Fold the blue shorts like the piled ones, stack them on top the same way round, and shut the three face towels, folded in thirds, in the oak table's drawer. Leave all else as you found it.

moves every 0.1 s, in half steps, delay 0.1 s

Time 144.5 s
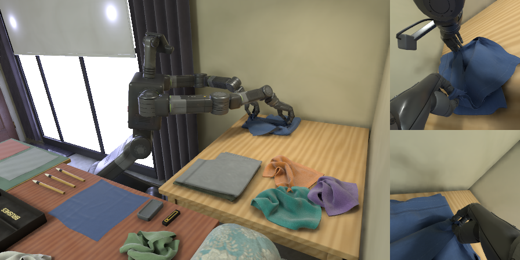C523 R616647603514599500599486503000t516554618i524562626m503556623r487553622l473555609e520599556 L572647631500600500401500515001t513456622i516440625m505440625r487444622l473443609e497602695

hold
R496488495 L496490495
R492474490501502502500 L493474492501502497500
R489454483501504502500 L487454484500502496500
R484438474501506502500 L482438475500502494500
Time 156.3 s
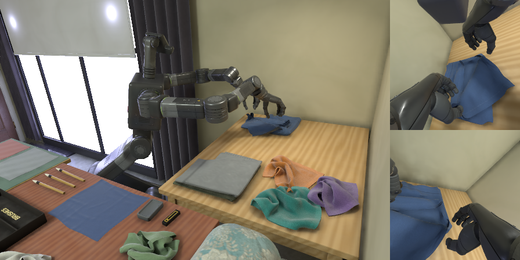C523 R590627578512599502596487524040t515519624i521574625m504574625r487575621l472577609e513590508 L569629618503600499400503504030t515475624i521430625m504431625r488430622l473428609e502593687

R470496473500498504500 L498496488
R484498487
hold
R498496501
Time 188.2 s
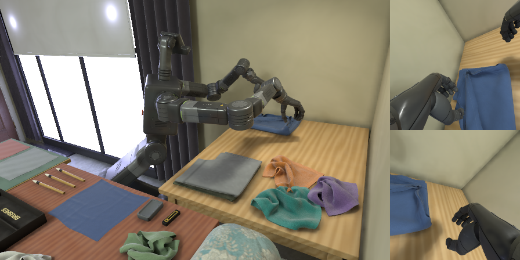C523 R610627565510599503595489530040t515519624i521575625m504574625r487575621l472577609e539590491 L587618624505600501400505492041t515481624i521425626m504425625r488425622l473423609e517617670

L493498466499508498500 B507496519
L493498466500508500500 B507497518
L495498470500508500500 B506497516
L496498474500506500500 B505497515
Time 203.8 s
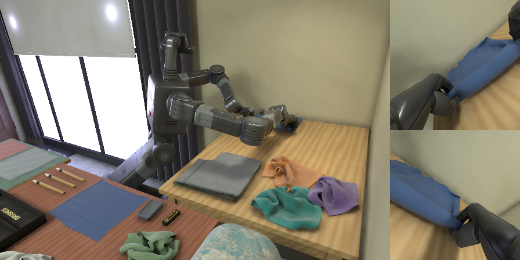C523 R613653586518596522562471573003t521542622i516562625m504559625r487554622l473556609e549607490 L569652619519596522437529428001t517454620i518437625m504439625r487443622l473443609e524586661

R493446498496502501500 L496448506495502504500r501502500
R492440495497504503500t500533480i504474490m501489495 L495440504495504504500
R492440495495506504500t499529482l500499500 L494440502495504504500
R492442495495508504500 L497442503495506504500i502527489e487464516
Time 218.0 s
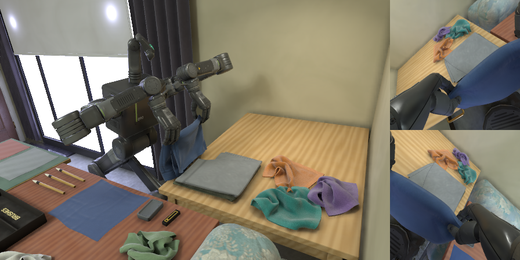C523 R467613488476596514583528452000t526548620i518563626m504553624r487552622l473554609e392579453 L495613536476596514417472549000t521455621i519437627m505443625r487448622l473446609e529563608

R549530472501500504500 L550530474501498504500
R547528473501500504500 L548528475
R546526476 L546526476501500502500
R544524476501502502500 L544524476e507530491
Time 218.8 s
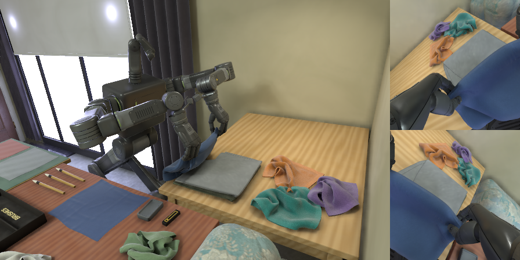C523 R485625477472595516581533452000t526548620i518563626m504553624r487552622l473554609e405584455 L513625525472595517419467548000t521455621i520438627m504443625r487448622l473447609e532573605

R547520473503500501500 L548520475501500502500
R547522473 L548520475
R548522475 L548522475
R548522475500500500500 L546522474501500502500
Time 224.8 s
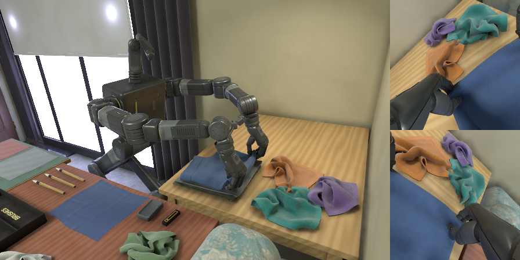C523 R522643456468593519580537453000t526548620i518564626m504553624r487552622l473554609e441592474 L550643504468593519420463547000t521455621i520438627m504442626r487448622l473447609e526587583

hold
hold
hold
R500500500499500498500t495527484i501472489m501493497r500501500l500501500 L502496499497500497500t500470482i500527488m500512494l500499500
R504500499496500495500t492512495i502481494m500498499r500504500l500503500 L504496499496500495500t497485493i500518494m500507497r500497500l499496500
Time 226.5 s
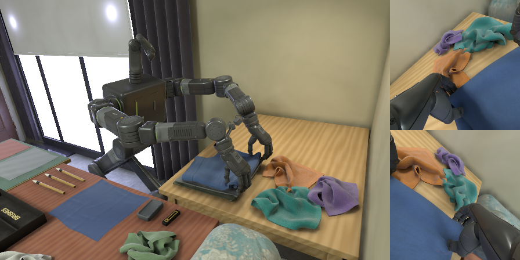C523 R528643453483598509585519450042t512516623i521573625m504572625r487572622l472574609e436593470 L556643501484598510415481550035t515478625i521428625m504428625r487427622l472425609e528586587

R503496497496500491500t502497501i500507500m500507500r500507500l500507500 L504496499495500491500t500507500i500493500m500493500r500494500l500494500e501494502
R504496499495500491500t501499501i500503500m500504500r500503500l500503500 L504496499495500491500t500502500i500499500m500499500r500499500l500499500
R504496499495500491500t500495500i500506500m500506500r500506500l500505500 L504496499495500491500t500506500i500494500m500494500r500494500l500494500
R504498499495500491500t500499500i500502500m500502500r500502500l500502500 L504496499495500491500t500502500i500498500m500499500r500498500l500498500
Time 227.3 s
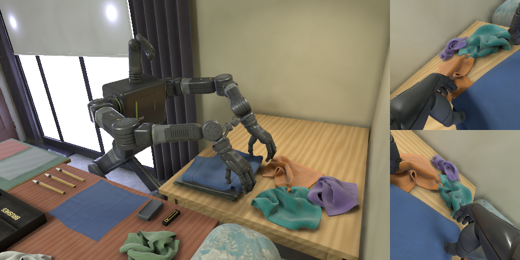C523 R530642451494600503586507450061t515509624i521585625m504585625r487586622l473586609e432593467 L558642499495600503414494551058t515489625i521416626m504416625r487416622l473414609e529585590

Rl499503500 Ll499498500
R498498501 Lt500501500l499498500
Ll500499500
R504494499497500499500 L504496499499500498500
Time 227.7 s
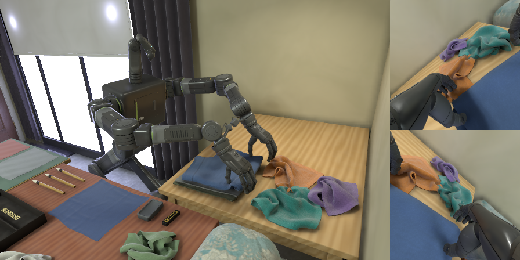C523 R530642451495600503586506450064t515507624i521586625m504586625r487587622l472589609e432593467 L558642499495600502414495551064t515493625i521414626m504414625r487413622l472411609e529585590

R514488492496500495500 L514488492498500494500
R518476491495500491500 L518478491495500491500
R512464493495500491500 L512464493495500491500
R502450499495500493500 L502452499495500493500
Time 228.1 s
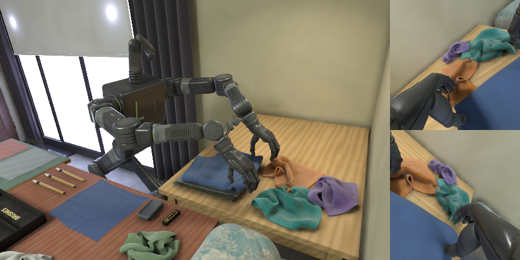C523 R533640450499600501586501449064t515507624i521586625m504586625r487587622l472589609e433593468 L561640497499600500414499551064t515493625i521414626m504414625r487413622l473411609e529585589

R494440502496500495500 L495440504498500494500
R493440505498500494500 L493440505498500494500e497470503
R493446505 L493446505e496470501
R493462505 L493462505
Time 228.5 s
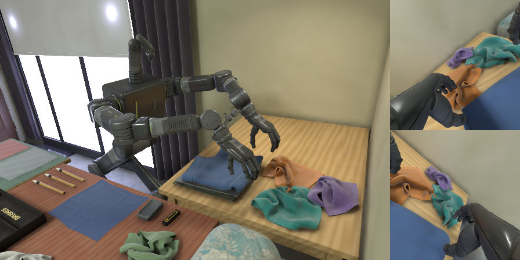C523 R533629450503600498586497449064t515507624i521586625m504586625r487587622l472589609e432589467 L561629497503600498414503551064t515493625i521414626m504414625r487413622l473411609e529580590

hold
L499492503
hold
hold
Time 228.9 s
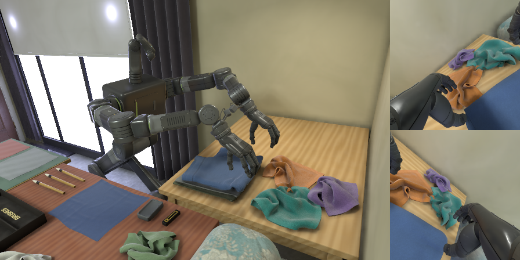C523 R532626450503600498586497449064t515507624i521586625m504586625r487587622l472589609e431587466 L561626498503600498414503551064t515493625i521414626m504414625r487413622l473411609e528577591

hold
hold
R496498501
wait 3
B501501501
B505509509
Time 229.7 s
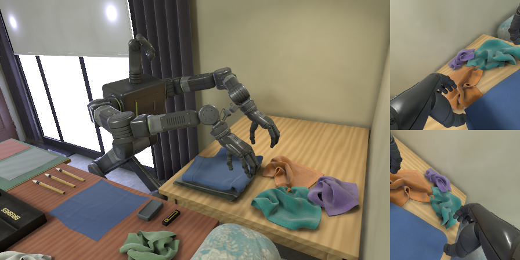C523 R532626450503600499586497449064t515507624i521586625m504586625r487587622l472589609e431587466 L561626498503600498414503551064t515493625i521414626m504414625r487413622l473411609e529577591

B512522523
B519535536
R511500513498500501500 B522540542
B520538539
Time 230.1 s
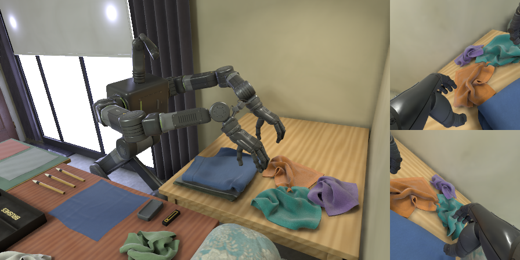C523 R552626463503600499590497456064t515507624i521586625m504586625r487587622l472589609e454587475 L577626513503600499411503545064t515493625i521414626m504414625r487413622l473411609e540578607

B514525526
B507510509
B509500500
L487494490501500497500 B519499498
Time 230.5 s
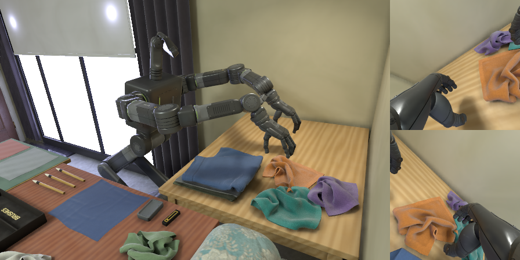C523 R570626478503600498592497461064t515507624i521586625m504586625r487587622l472589609e466586478 L592626529503600498408503539064t515493625i521414626m504414625r487413622l473411609e547577616

B533501500
R517510506 B543503500
B550504500
B552504500
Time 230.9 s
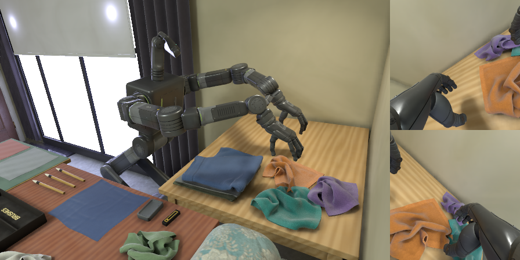C523 R581626470503600499592497461064t515507624i521586625m504586625r487587622l472589609e481587472 L603627521503600499408503539064t515493625i521414626m504414625r487413622l473411609e561578608

B551503500
L492492501 B545502500
B538502500
B528502500
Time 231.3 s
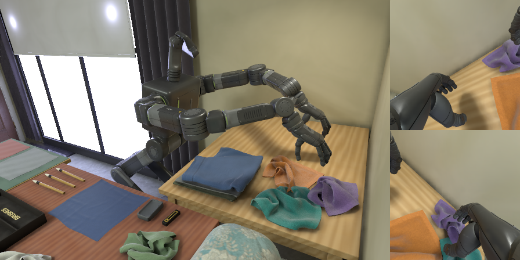C523 R598626461503600499592497461064t515507624i521586625m504586625r487587622l472589609e494587464 L620626513503600499408503539064t515493625i521414626m504414625r487413622l473411609e575577601

B515501500
hold
hold
hold
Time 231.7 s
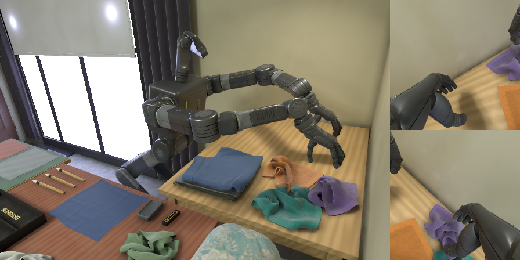C523 R605626458503600499592497461064t515507624i521586625m504586625r487587622l472589609e501586460 L627626509503600499408503539064t515493625i521414626m504414625r487413622l473411609e582577598

hold
hold
hold
hold
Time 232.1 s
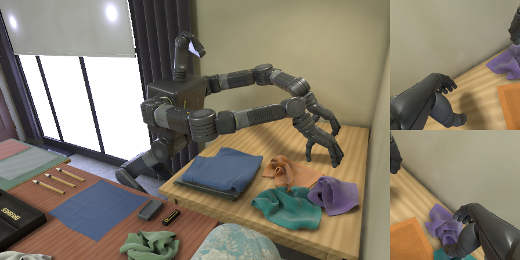C523 R604626458503600499592497461064t515507624i521586625m504586625r487587622l472589609e501587461 L626626509503600499408504539064t515493625i521414626m504414625r487413622l473411609e582578597

hold
hold
hold
hold
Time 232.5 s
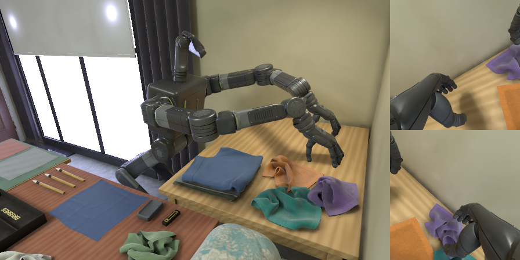C523 R604626458503600499592496461064t515507624i521586625m504586625r487587622l472589609e501587461 L626626509503600499408504539064t515493625i521414626m504414625r487413622l473411609e582577597

R485498495500502500500t500503500i500498500m500499500r500498500l500498500 L491502482500504500500t500498500i500501500m500501500r500502500l500502500
R467498487500504500500t501510500i500495500m500498500r500496500l500495500 L483506462501510502500t500489500i499506500m500503500r500506500l500506500
R446498476499506498500t500504500i500496500m500496500r500496500l500498500 L474514439501518502500t500496500i500505500m500505500r500504500l500503500
R433498470499508498500t501512499i500493500m500496500r500495500l500496500 L470522428501522502500t500496500i500505500m500505500r500505500l500503500
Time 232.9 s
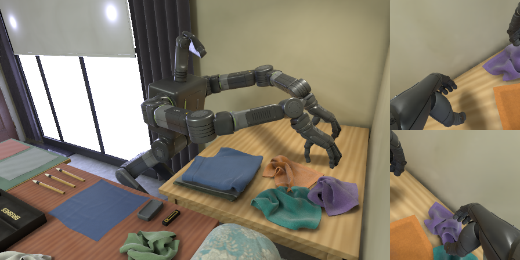C523 R601626457503600498591496460056t515513624i521583625m504585625r487584622l472585610e499587459 L624627505502600499410503543056t515487625i521417626m504415625r487417622l473416610e581578595

R424498471499508498500t500501500i500498500m500498500r500498500l500499500 L468530424501524502500t500497500i500505500m500505500r500505500l500503500
R421498475500508500500t500503500i500496500m500495500r500495500l500496500 L471538430501524502500i500505500m500505500r500505500
R422498481500508500500m500495500l500497500 L475540441501524502500t500496500i500505500m500505500r500505500l500503500
R423498483500510500500t499503500i500495500m500495500r500495500l500496500 L478544449501522502500t500496500i500505500m500505500r500506500l500503500e477530447
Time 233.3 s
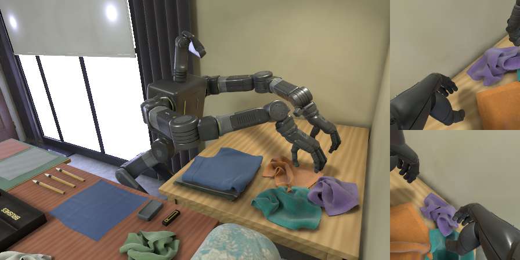C523 R586626451505600498589495455047t515517624i521578625m504580625r487579622l472582610e486587450 L619633491501600500417501556047t515484625i521423626m504422625r487423622l473419610e578583583

R420496486499512498500m500495500r500496500l500496500 L480552454501520504500t500496500i500505500m500505500l500503500
R418498487499514498500t500509499i500495500m500498500r500495500l500495500 L482556460503518503500t500496500i500504500m500505500r500504499l500503500
R428498492497512499500t500501500i500498500m500499500r500498500l500499500 L485554472501516502500m500501500l500504500
R443498497498510501500t501507499i500496499m500498500r500498500l500498500 L488542481500512500500t500488498i500507499m500503499r500501500l500505500
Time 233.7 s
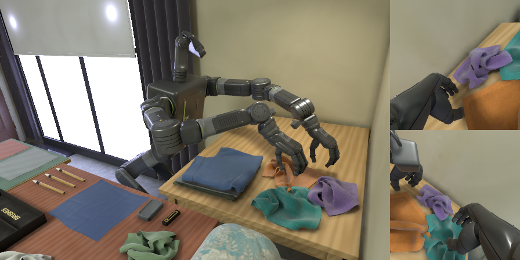C523 R570626448506600497584493447036t515523624i521572625m504575625r487573622l472576610e469587443 L614645481498600502427498568035t515479625i521429626m504428625r487429621l473424610e572592572

R468496502t502518496i500489498m500493499 L495524493500506500500t500498500i500501500m500501500l499500500
R489496504500502500500t500501500i500499500m500499500 Li500499500l500502500
Rt499493501i500504501m500500501
hold
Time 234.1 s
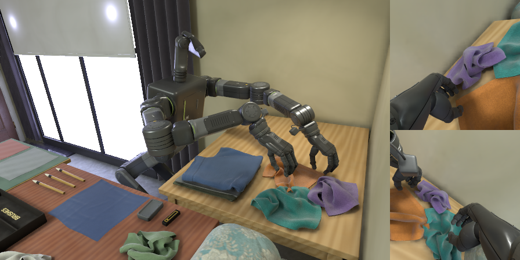C523 R566626448506600496583493445028t515527623i521569625m504572625r487573622l472575610e466587442 L614648480498600502429497570032t515476625i521430625m504429625r487429622l473427610e571594571

hold
hold
Rm500500499
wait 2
L498502505
L498506505
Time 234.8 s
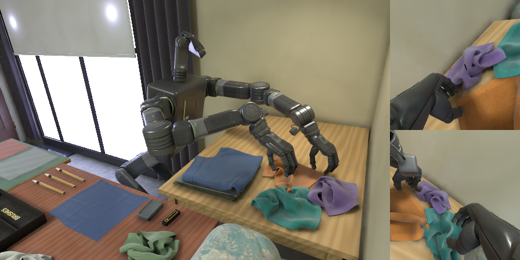C523 R566626448506600496583493445035t515522624i521572625m504572625r487573622l472575610e466587442 L614648480498600502429497570032t515477625i521430625m504429625r487429622l473427610e571594571

L498512505
L499516503
L499520503
L499520503
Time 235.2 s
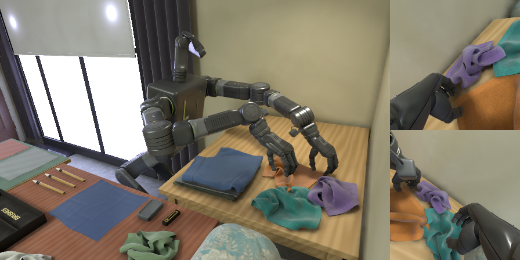C523 R566626448506600496583493445035t515522624i521572625m504572625r487573622l472575610e466587442 L614651480498600502429497570032t515477625i521430625m504429625r487429622l473427610e571596571

L499514503
L499510503
hold
hold
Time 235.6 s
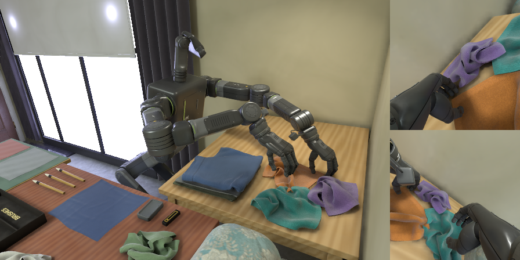C523 R566626448506600496583493445035t515522624i521572625m504572625r487573622l472575610e466587442 L614654480498600502428498570033t515477625i521430625m504429625r487429622l473427610e571597570

hold
L497504503501500502500t500498500i500502500m500502500r500502500l500502500
L496504506t500493498i500503499m500502499r500506500l500506500
L496504506501502502500t500497500i500502500m500502500r500502500l500501500
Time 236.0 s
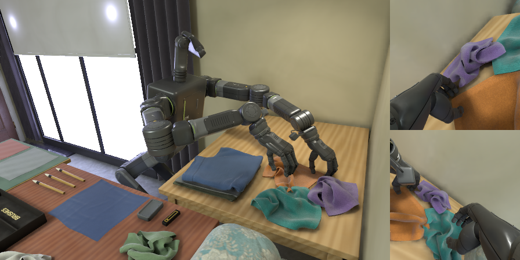C523 R566626448506600496583493445035t515522624i521572625m504572625r487573622l472575610e466588442 L614654480497600502428496570030t515476624i521431625m504431625r487431622l473430610e570597570

L496502506t500494499i500503500m500502500r500505500l500504500
L496502506501500502500t502480494i500510497m500505498
Lt504464485i499519493m500510496r500504500l500504500
L496502506503500501500t505463482i499520493m500511496r500503500l500503500
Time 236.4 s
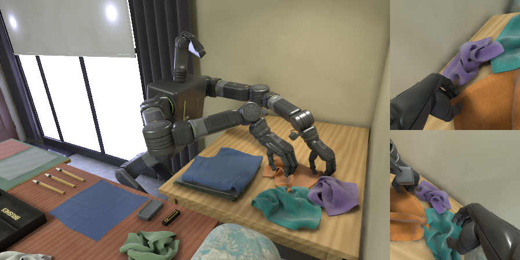C523 R566626448506600496583493445035t515522624i521572625m504572625r487573622l472575610e466588442 L613655480496600503429495570004t516457619i521441622m504436623r487436622l473434610e571597571

Lt503475487m500509498l500503500
L496496506503500501500i500517494m500508498r500503500l500504500
L496498506t504475486i499519493m500509498r500504500l500504500
L495498504501500504500t504474484i499520492m501510497r500505500l500504500
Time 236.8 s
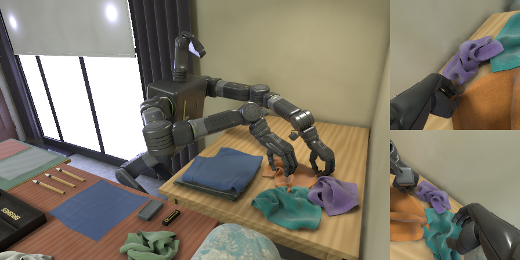C523 R566626448506600496583493445035t515522624i521572625m504572625r487573622l472575610e466587442 L613654481496600505429494570000t516455620i521440624m504440623r487440622l473438610e571597570

L495500504501500504500t504473484i499521492l500504500
L496500506504500505500t505472484m501510497r500503500
Lt504472483i499521491m500510496l500502500
L495500504503500503500t504471483i498522491m500511496r500502500l500502500
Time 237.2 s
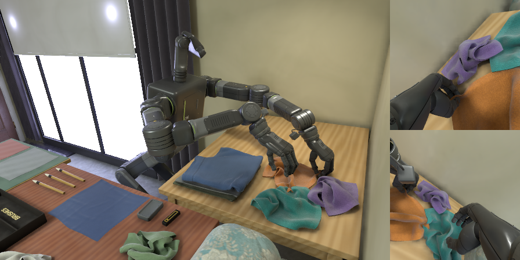C523 R566626448506600496583493445035t515522624i521572625m504572625r487573622l472575610e466587442 L613654481494600506429491570000t517455620i523441624m504441624r487444622l473442610e570597570

Lt502473484i495520492r500502500l500502500
Lt501475486i494519493r500502500
Lt504473484i500521491m501509496r500502500l500502500
L502502506t505470482i501523490m501510496
Lt505469482
